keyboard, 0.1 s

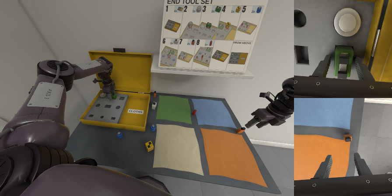R 569 475 264, 0 100 0, 100 0 1, 50. L -286 555 576, 0 100 0, 13 0 99, 55. Base. Head 22 45. Camera 608, 0 71 70, 100 0 0

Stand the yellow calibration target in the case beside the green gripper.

L> r7 w1
